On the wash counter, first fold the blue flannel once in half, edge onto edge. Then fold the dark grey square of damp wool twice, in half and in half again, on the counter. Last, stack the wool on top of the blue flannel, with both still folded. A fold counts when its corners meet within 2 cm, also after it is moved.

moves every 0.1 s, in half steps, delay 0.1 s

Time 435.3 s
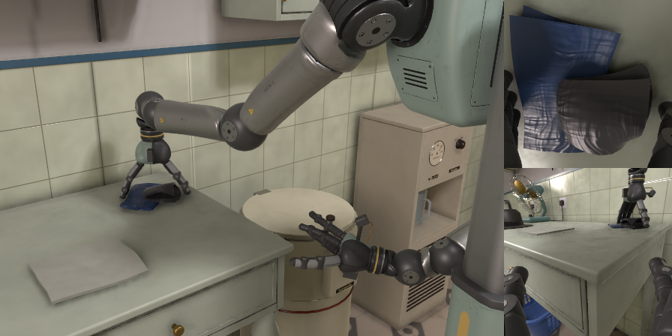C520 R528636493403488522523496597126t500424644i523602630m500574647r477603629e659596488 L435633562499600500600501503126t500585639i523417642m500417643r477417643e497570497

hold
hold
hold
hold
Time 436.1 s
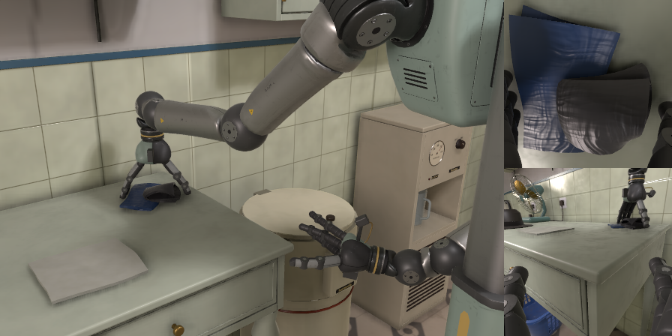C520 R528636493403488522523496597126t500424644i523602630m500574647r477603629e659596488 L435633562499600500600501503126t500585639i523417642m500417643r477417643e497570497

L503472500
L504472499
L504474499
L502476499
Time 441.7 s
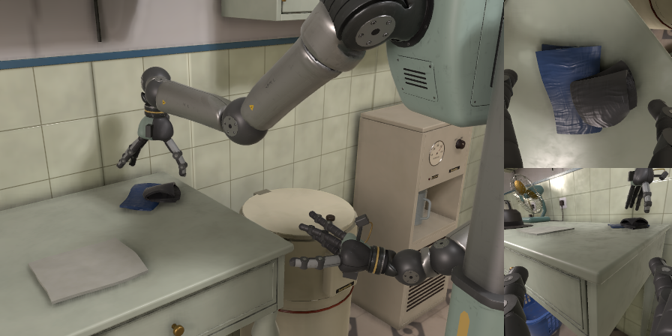C520 R528636493403488522523496597126t500424644i523602630m500574647r477603629e659596488 L435618568493600501598507479126t500575642i523421644m500402633r477406636e497568500

Lr500497497
hold
Lr500497497
Lt500499500r500497497
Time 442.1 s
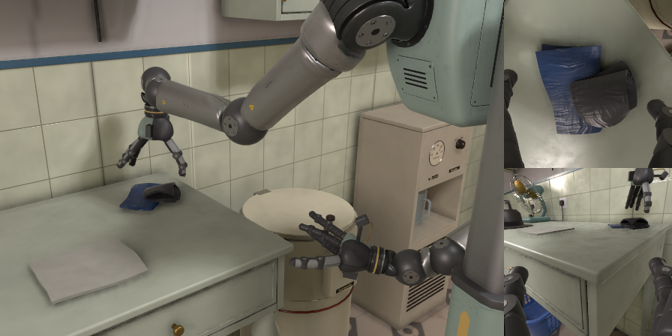C520 R528636493403488522523496597126t500424644i523602630m500574647r477603629e659596488 L435618568493600501598507479126t500574642i523421644m500402633r477407637e497568500

Lt500493503
Lt500492503r500497497
hold
Lr500497498
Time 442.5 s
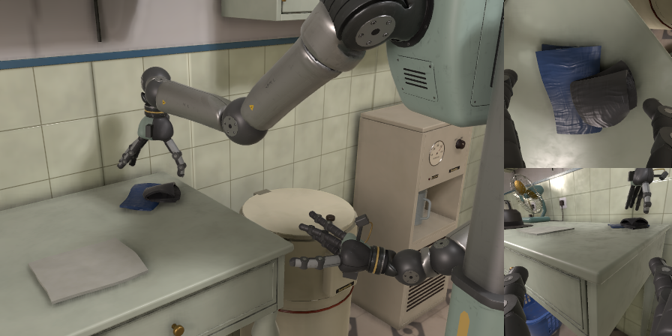C520 R528636493403488522523496597126t500424644i523602630m500574647r477603629e659596488 L435618568493600501598507479126t500568645i523421644m500402633r477409638e497568500

Lt500497501
Lt500497501
Lt500497501r500497498
Lr500497497
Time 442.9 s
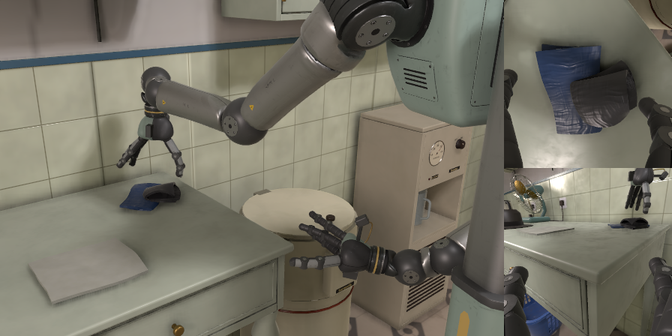C520 R528636493403488522523496597126t500424644i523602630m500574647r477603629e659596488 L435618568493600501598507479126t500565645i523421644m500402633r477406636e497568500

Lt500498501
Lt500498501r500497497
Lr500497497
Lr500497497
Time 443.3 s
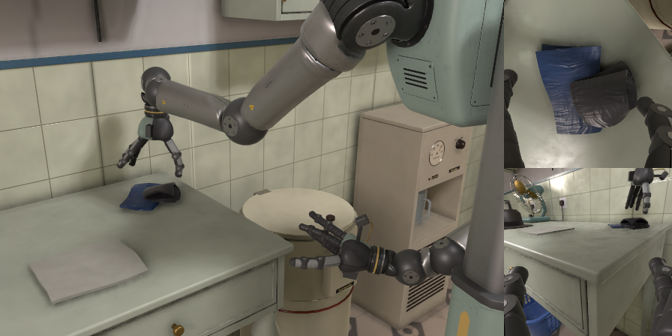C520 R528636493403488522523496597126t500424644i523602630m500574647r477603629e659596488 L435618568493600501598507479126t500563646i523421644m500402633r477407637e497568500

Lt500499500
Lt500501500i500501500m500503502r500499499
Lt500505500i500502501m500510508r500502502
Lt500511499i500504502m500517511r500512506
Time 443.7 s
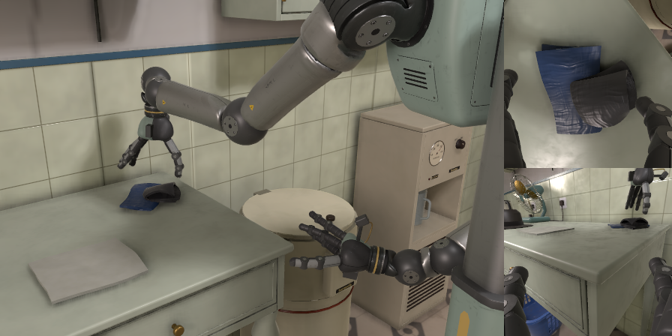C520 R528636493403488522523496597126t500424644i523602630m500574647r477603629e659596488 L435618568493600501598507479126t500564647i523422645m500405635r477410639e497568500

Lt500511498i500504502m500520511r500516507
hold
Lt500504499m500509504
hold
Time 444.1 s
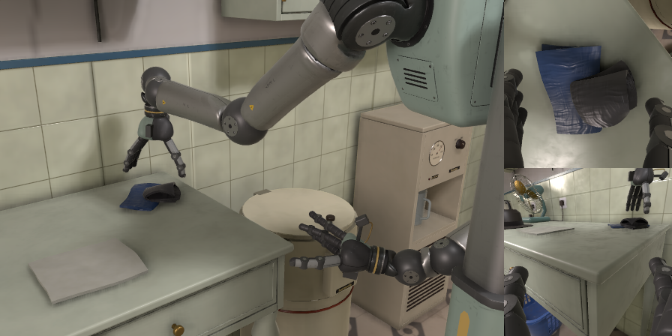C520 R528636493403488522523496597126t500424644i523602630m500574647r477603629e659596488 L435618568493600501598507479126t500575645i523425646m500424646r477425646e497568500

Li500501500
Lt500501499
Lt500506496
hold
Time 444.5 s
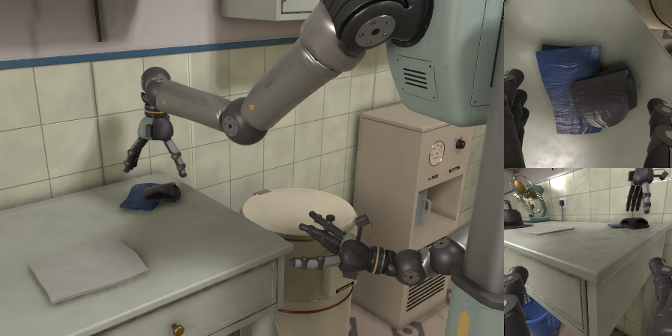C520 R528636493403488522523496597126t500424644i523602630m500574647r477603629e659596488 L435618568493600501598507479126t500577644i523426647m500426647r477426646e497568500

Lt500505497
Lt500501499
hold
Lt500499500
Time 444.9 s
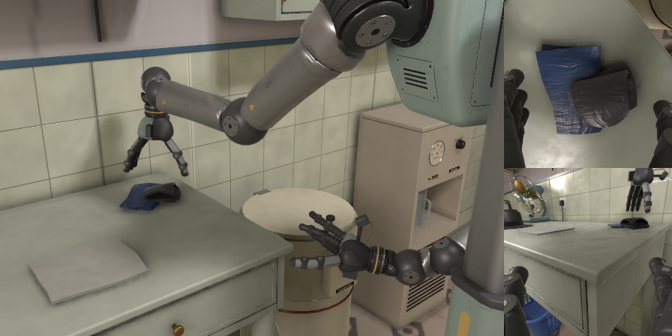C520 R528636493403488522523496597126t500424644i523602630m500574647r477603629e659596488 L435618568493600501598507479126t500581642i523426647m500426647r477426646e497568500

Lt500499500
Lt500498500
hold
Lt500498501
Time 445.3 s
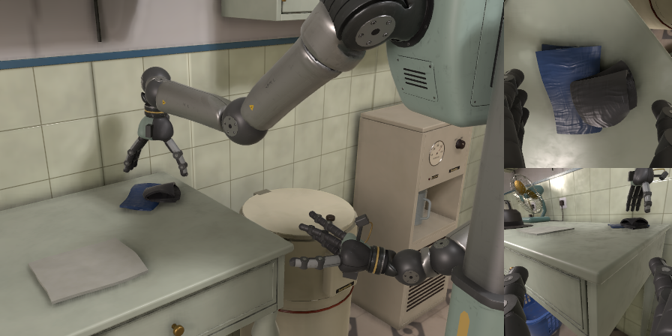C520 R528636493403488522523496597126t500424644i523602630m500574647r477603629e659596488 L435618568493600501598507479126t500579642i523426647m500426647r477426646e497568500

Lt500497501
Lt500497501
Lt500494502
Lt500494502
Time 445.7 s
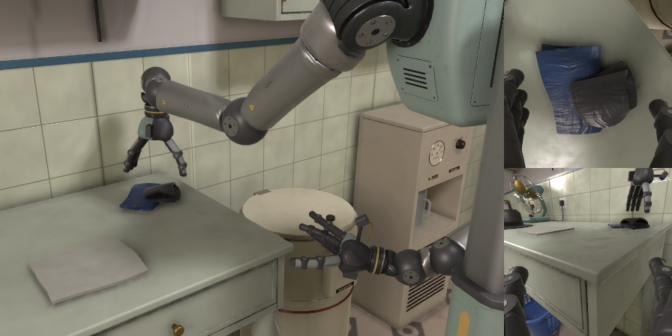C520 R528636493403488522523496597126t500424644i523602630m500574647r477603629e659596488 L435618568493600501598507479126t500576643i523426647m500426647r477426646e497568500

Lt500494501
Lt500495501
Lt500495500
Lt500495500
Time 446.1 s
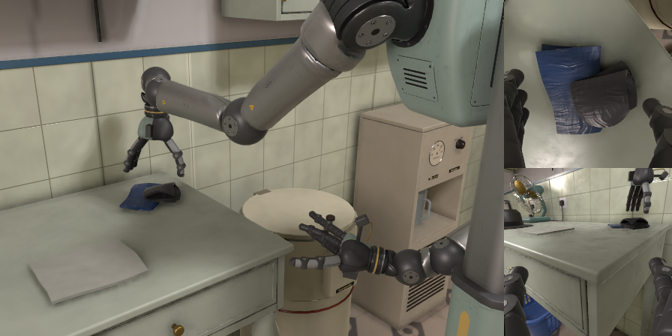C520 R528636493403488522523496597126t500424644i523602630m500574647r477603629e659596488 L435618568493600501598507479125t500569644i523426647m500426647r477426646e497568500

Lt500495500
Lt500494500i500503500m500502499r500504500
Lt500491501
Lt500491501m500502500
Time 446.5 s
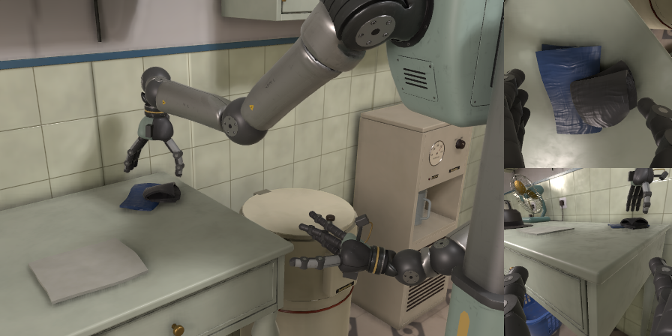C520 R528636493403488522523496597126t500424644i523602630m500574647r477603629e659596488 L435618568493600501598507479115t500562645i523429647m500429647r477429646e497568500

Lt500491501
Lt500492500
Lt500493499
Lt500494499
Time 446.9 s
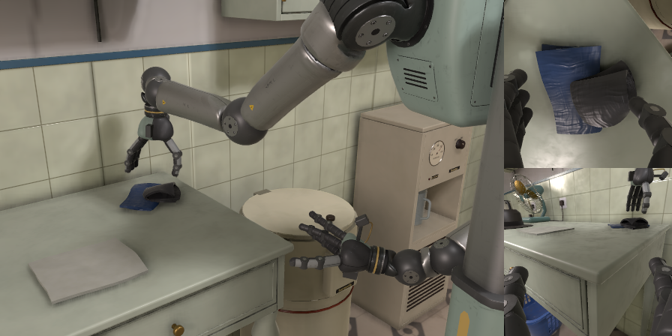C520 R528636493403488522523496597126t500424644i523602630m500574647r477603629e659596488 L435618568493600501598507479105t500552645i523429647m500429647r477430646e497568500

Lt500495499
hold
hold
hold
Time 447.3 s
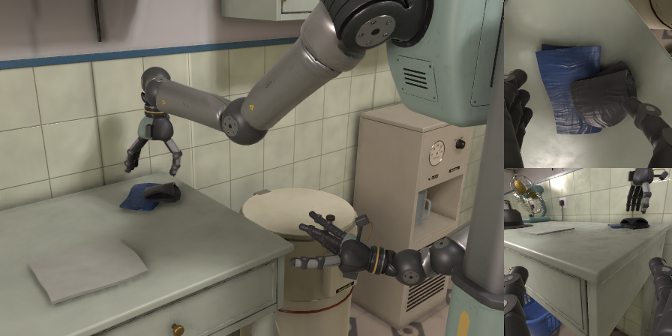C520 R528636493403488522523496597126t500424644i523602630m500574647r477603629e659596488 L435618568493600501598507479100t500547644i523429647m500429647r477430646e497568500

hold
Lt500501500
hold
hold
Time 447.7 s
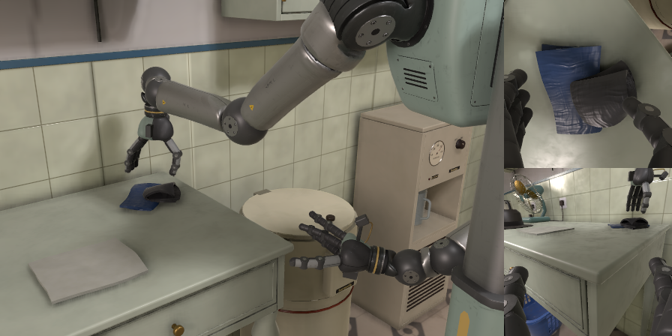C520 R528636493403488522523496597126t500424644i523602630m500574647r477603629e659596488 L435618568493600501598507479101t500547644i523429647m500429647r477430646e497568500

hold
Lt500507503i500494498m500490496r500492498
Lt500505504m500483492r500485494
Lt500505504i500494499m500483492r500483492
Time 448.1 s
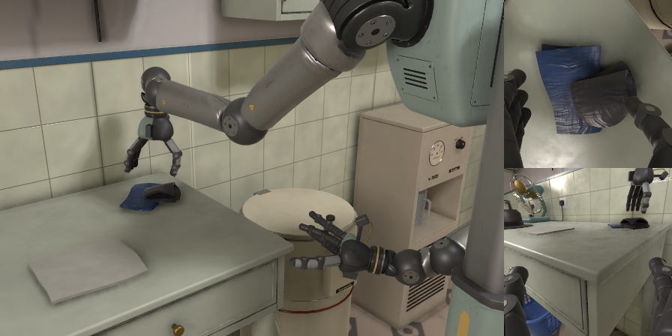C520 R528636493403488522523496597126t500424644i523602630m500574647r477603629e659596488 L435618568493600501598507479113t500552646i523425645m500421644r477423644e497568500

Lt500507502i500496499m500483490r500483491
Lt500510501m500486491r500485491
Lt500513499i500499499m500488492r500489492
Lt500514498i500499500m500492494r500490493
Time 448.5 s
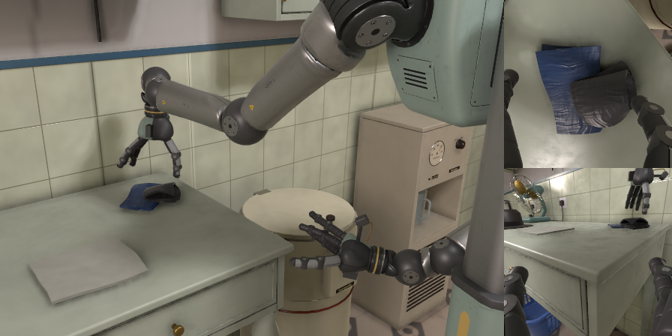C520 R528636493403488522523496597126t500424644i523602630m500574647r477603629e659596488 L435618568493600501598507479126t500560648i523422645m500404634r477405635e497568500

Lt500514497i500499500m500494496r500493495
Lr500495496
Lt500505498
hold
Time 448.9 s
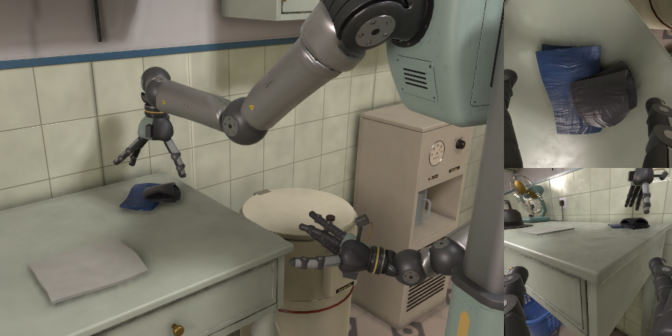C520 R528636493403488522523496597126t500424644i523602630m500574647r477603629e659596488 L435618568493600501598507479126t500575645i523421644m500397629r477398630e497568500

Lm500499499r500497497
Lm500498498
hold
hold
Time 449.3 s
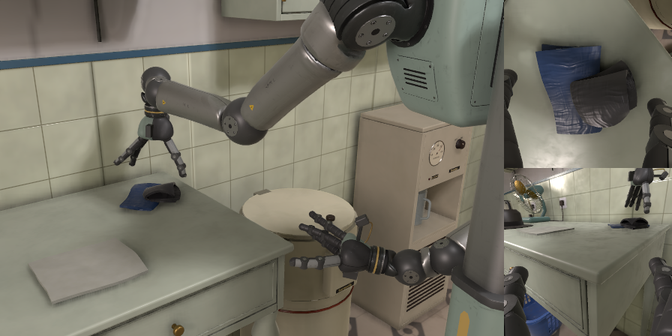C520 R528636493403488522523496597126t500424644i523602630m500574647r477603629e659596488 L435618568493600501598507479126t500576645i523421644m500397629r477397629e497568500

hold
hold
L510504496500506497500
L516510494499512496500
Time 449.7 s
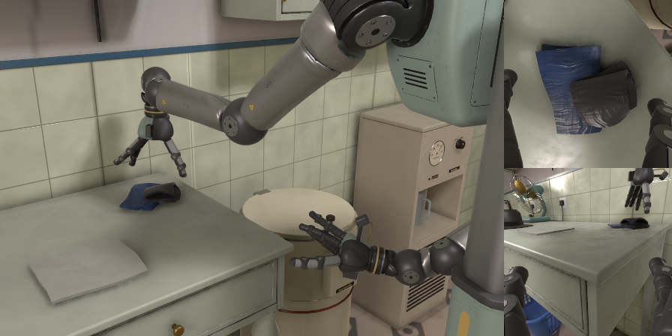C520 R528636493403488522523496597126t500424644i523602630m500574647r477603629e659596488 L436619568494600502597506477126t500576645i523421644m500397629r477397629e497568500

L516514494499514496500
L512514495499514496500
L507516496
L503516497
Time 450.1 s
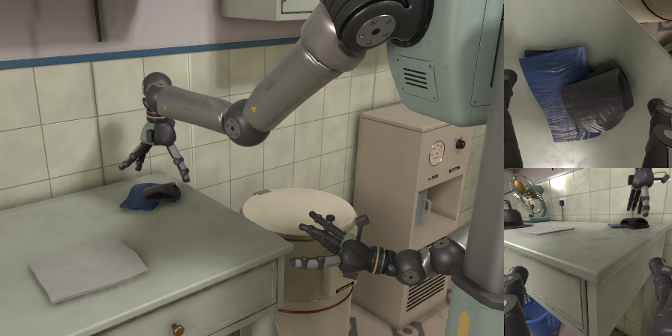C520 R528636493403488522523496597126t500424644i523602630m500574647r477603629e659596488 L438622567497600501595503469126t500576645i523421644m500397629r477397629e498569500

L502518499
L502518499
L502518499
L503518497
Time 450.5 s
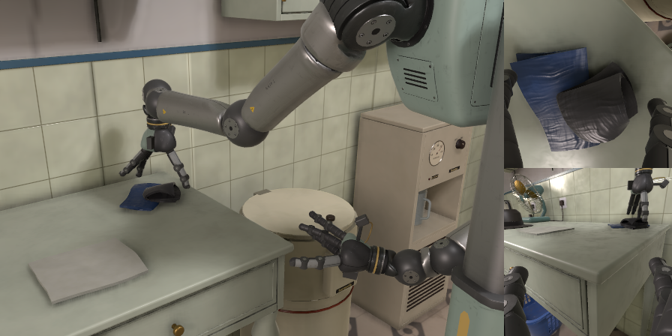C520 R528636493403488522523496597126t500424644i523602630m500574647r477603629e659596488 L438627567497600501595503469126t500576645i523421644m500397629r477397629e497569499

hold
hold
L503496500
L503498500
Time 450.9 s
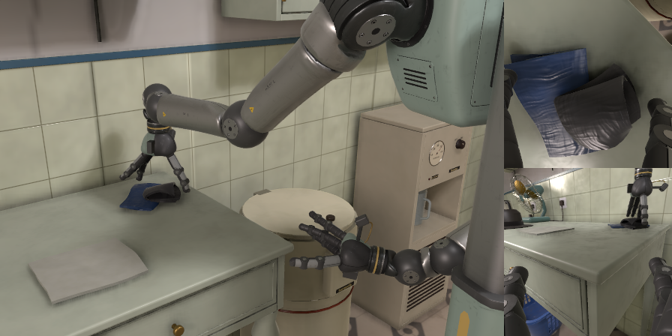C520 R528636493403488522523496597126t500424644i523602630m500574647r477603629e659596488 L438629567497600501595503469126t500576645i523421644m500397629r477397629e497569499

hold
hold
L502500499
L502502499
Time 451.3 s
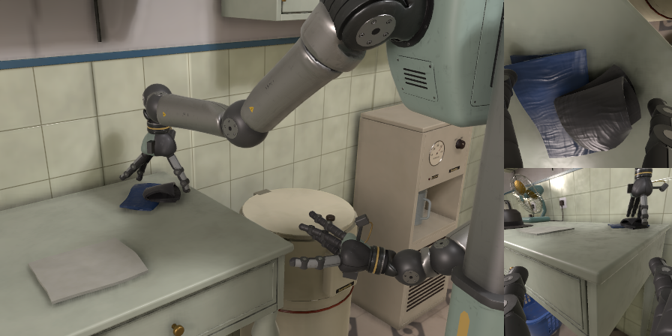C520 R528636493403488522523496597126t500424644i523602630m500574647r477603629e659596488 L438629567497600501595503469126t500576645i523421644m500397629r477397629e497569499

L503504497
L503504497500502500500
L503506497
L503504500
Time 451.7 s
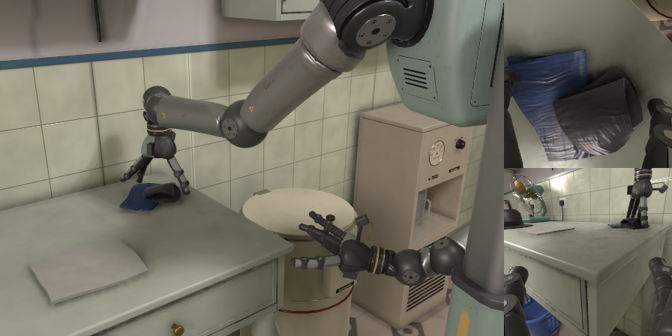C520 R528636493403488522523496597126t500424644i523602630m500574647r477603629e659596488 L438631567497600501595503468126t500576645i523421644m500397629r477397629e497569499

L503504500
L502504499
L503504497
L503504497
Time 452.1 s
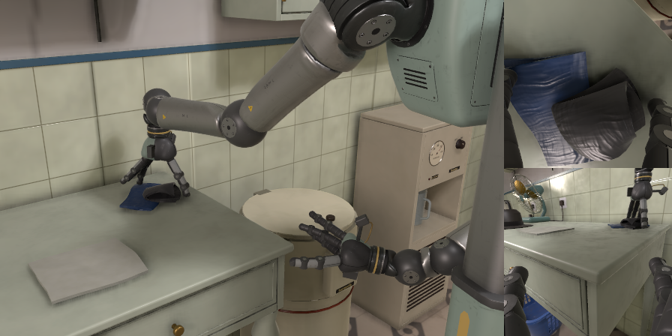C520 R528636493403488522523496597126t500424644i523602630m500574647r477603629e659596488 L438632567497600501595503468126t500576645i523421644m500397629r477397629e497569499

hold
hold
hold
L502500499
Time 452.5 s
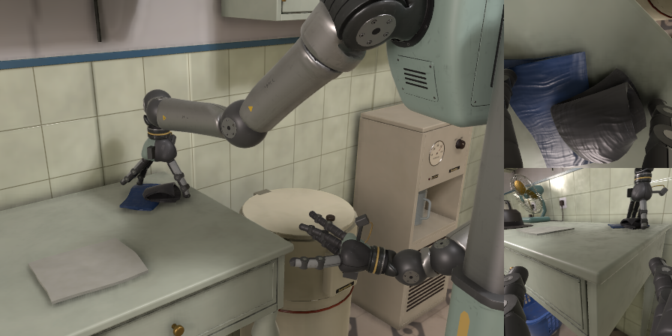C520 R528636493403488522523496597126t500424644i523602630m500574647r477603629e659596488 L438633567497600501595503468126t500576645i523420644m500397629r477397629e497569499

hold
L502500499
hold
hold
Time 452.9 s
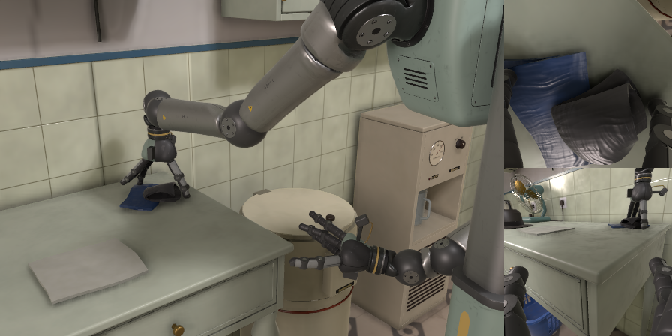C520 R528636492403488522523496597126t500424644i523602630m500574647r477603629e659596488 L438633567497600501595503468126t500576645i523420644m500397629r477397629e496569499

Lt500504498
Lt500506496
Lt500506496
hold
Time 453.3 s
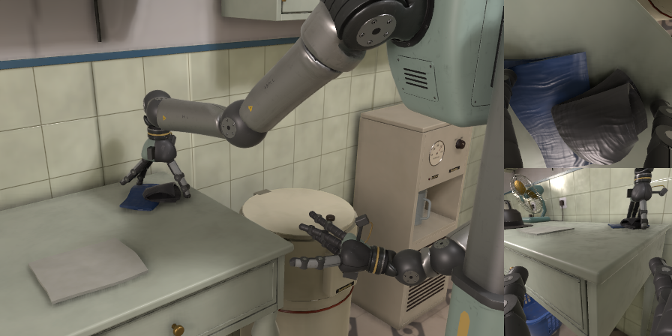C520 R528636493403488522523496597126t500424644i523602630m500574647r477603629e659596488 L438633567497600501595503468126t500580642i523420644m500397629r477397628e496569499

Lt500501499
Lt500499500
hold
Lt500498501
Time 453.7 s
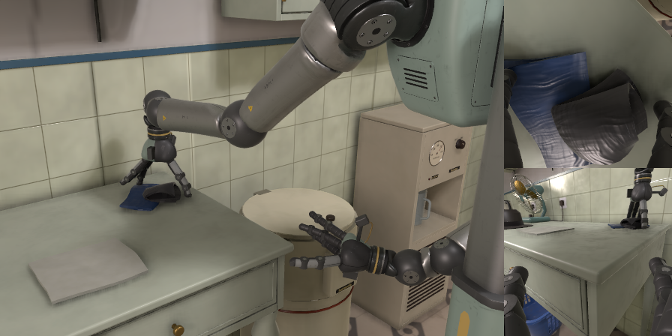C520 R528636493403488522523496597126t500424644i523602630m500574647r477603629e659596488 L438633567497600501595504468126t500580641i523420644m500397629r477397628e496569499

Lt500498501
hold
hold
hold
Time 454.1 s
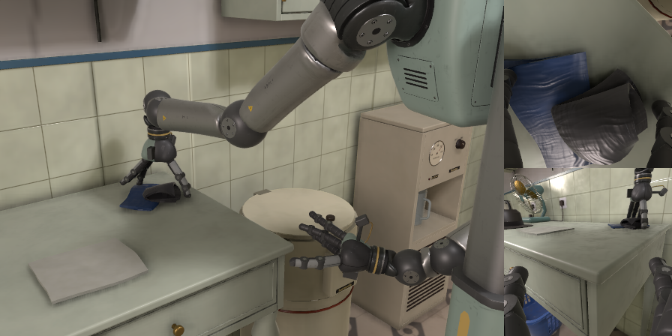C520 R528636493403488522523496597126t500424644i523602630m500574647r477603629e659596488 L438633567497600501595504468126t500579642i523420644m500397629r477397628e496569499

Lt500499500
hold
Lt500499500
Lt500499500
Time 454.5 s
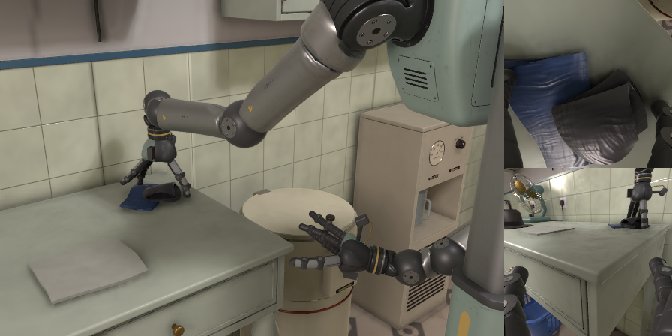C520 R528636493403488522523496597126t500424644i523602630m500574647r477603629e659596488 L438633567497600501595504468126t500578642i523420644m500397629r477397628e496569499

Lt500498500
Lt500498501
Lt500498501
Lt500498501
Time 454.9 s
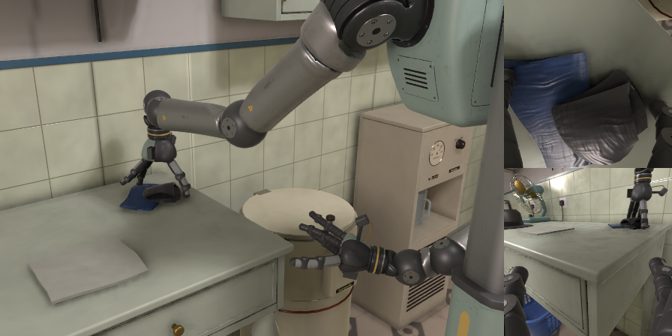C520 R528636493403488522523496597126t500424644i523602630m500574647r477603629e659596488 L438633567497600501595504468126t500576643i523420644m500397629r477397628e496569499

hold
hold
Lt500499500
hold
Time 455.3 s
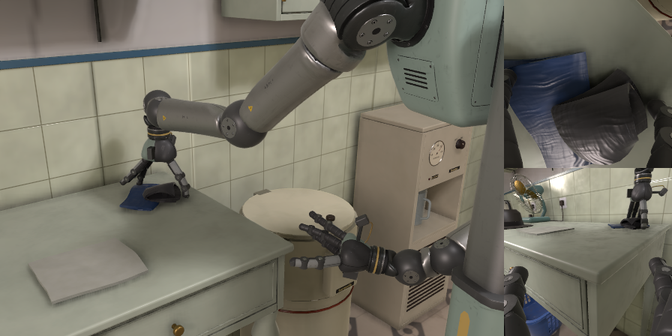C520 R528636493403488522523496597126t500424644i523602630m500574647r477603629e659596488 L438633567497600501595504468126t500574643i523420644m500397629r477397628e496569499

Lt500499500
Lt500499500
Lt500499500
Lt500498500
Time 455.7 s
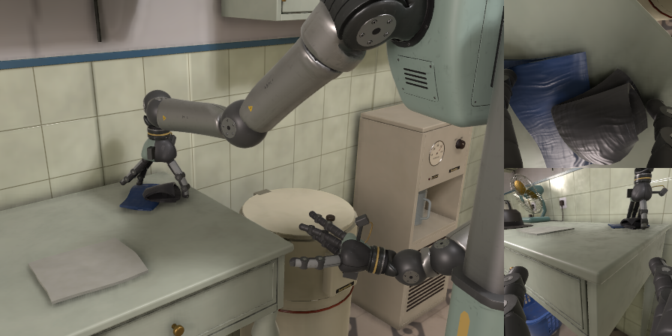C520 R528636493403488522523496597126t500424644i523602630m500574647r477603629e659596488 L438633567497600501595504468126t500573643i523420644m500397629r477397628e496569499

hold
Lt500498500
Lt500498500
Lt500497501
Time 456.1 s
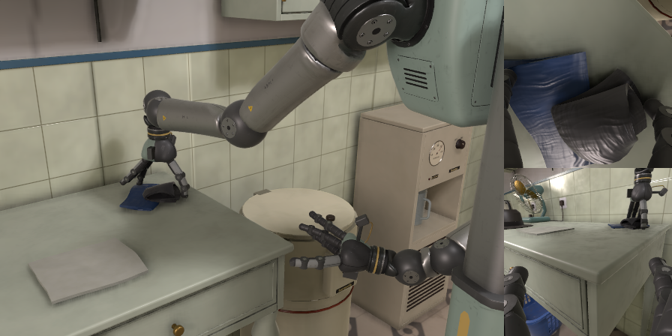C520 R528636493403488522523496597126t500424644i523602630m500574647r477603629e659596488 L438633567497600501595504468126t500571643i523420644m500397629r477397628e496569499

Lt500497501
Lt500496501
hold
Lt500497500
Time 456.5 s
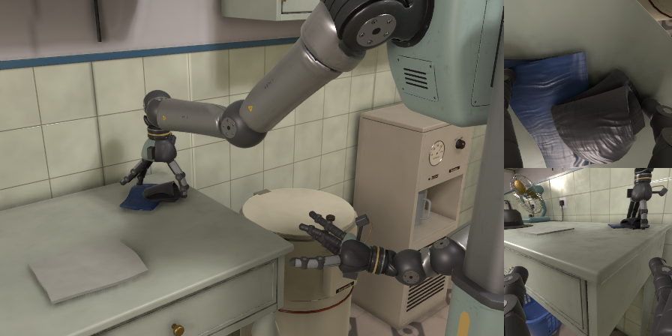C520 R528636493403488522523496597126t500424644i523602630m500574647r477603629e659596488 L438633567497600501595504468126t500567644i523420644m500397629r477397628e496569499

hold
Lt500501498
Lt500499499
Lt500495500
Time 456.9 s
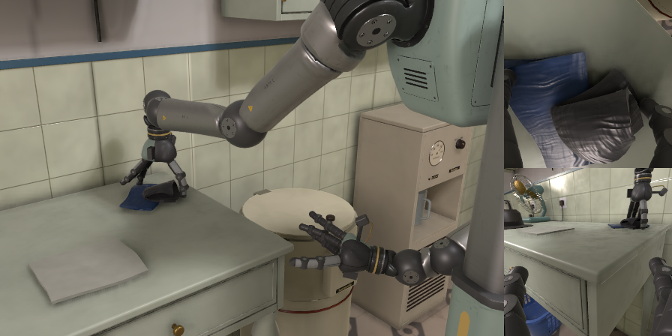C520 R528636493403488522523496597126t500424644i523602630m500574647r477603629e659596488 L438633567497600501595503468126t500567643i523420644m500397629r477397628e496569499

Lt500493501
Lt500492501
hold
Lt500494500
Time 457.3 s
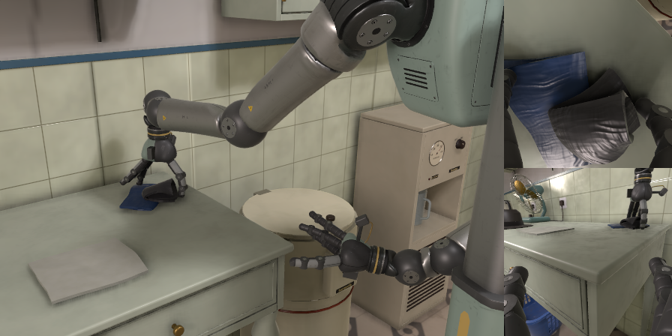C520 R528636493403488522523496597126t500424644i523602630m500574647r477603629e659596488 L438633567497600501595503468126t500561644i523420644m500397629r477397628e496569499

hold
Lt500497499
hold
Lt500497498
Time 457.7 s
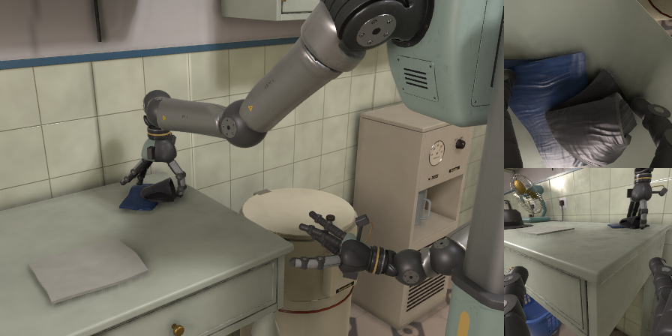C520 R528636493403488522523496597126t500424644i523602630m500574647r477603629e659596488 L438633567497600501595503468126t500556644i523420644m500397629r477397628e496569499

Lt500500501
Lt500502501
Lt500504502
Lt500504501
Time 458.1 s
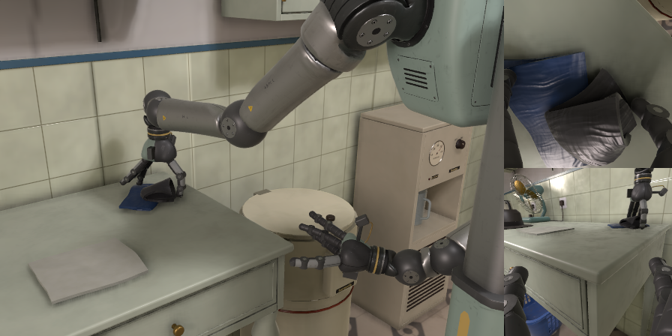C520 R528636493403488522523496597126t500424644i523602630m500574647r477603629e659596488 L438633567497600501595503468126t500557644i523420644m500397629r477397628e496569499

Lt500503501
hold
Lt500499500
L503500497t500496500
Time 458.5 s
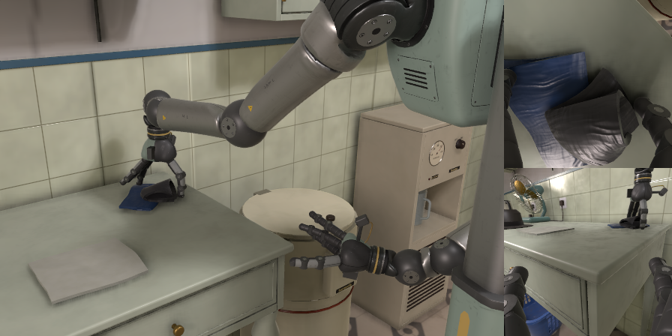C520 R528636493403488522523496597126t500424644i523602630m500574647r477603629e659596488 L438633567497600501595503468126t500560645i523420644m500397629r477397628e496569499

L503500497500502500500t500495499
L502500496500504500500
Lt500496498
L500498497499504498500t500496498
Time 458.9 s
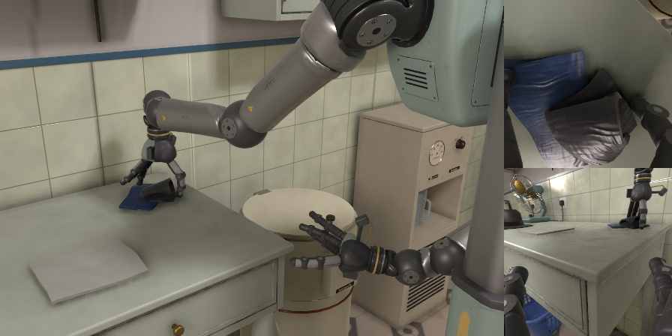C520 R528636493403488522523496597126t500424644i523602630m500574647r477603629e659596488 L438633567497600502594503466126t500556644i523420644m500397629r477397628e496569498

L500498497t500497499
L500498497500504500500t500500501
L502498496t500502501
L502498496499504498500t500503501
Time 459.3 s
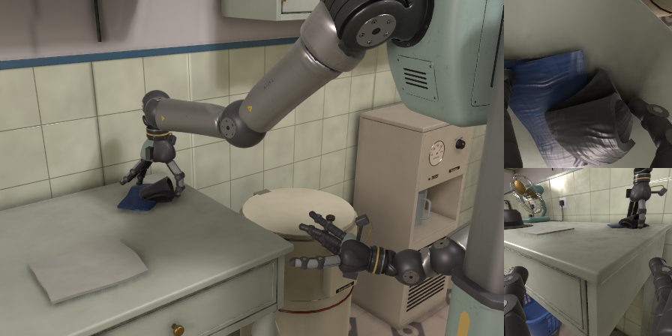C520 R528636493403488522523496597126t500424644i523602630m500574647r477603629e659596488 L437633566497600502593503464126t500554643i523420644m500397629r477397628e496569498

Lt500503501
Lt500503501
Lt500503501
Lt500503501
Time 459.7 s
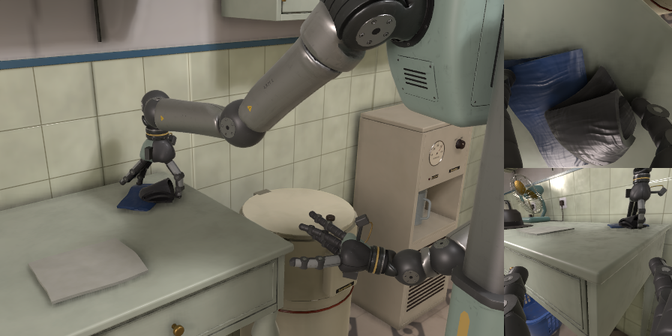C520 R528636493403488522523496597126t500424644i523602630m500574647r477603629e659596488 L437633566497600501593503462126t500558645i523419644m500397629r477397628e496569498

Lt500503500
Lt500502500
hold
hold
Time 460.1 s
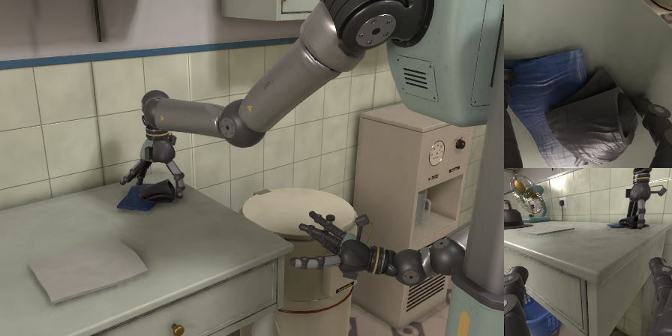C520 R528636493403488522523496597126t500424644i523602630m500574647r477603629e659596488 L437633566497600501593503462126t500561645i523419644m500397629r477397628e496569498

hold
hold
L502498499499500498500
L502498499497500497500
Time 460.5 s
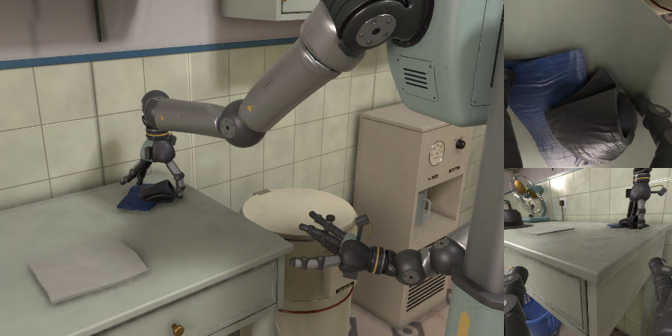C520 R528636493403488522523496597126t500424644i523602630m500574647r477603629e659596488 L437633566498600501593503462126t500561645i523419644m500397629r477397628e496569498

L502496499
L503496497497500497500
L503498497498500494500
L502498499
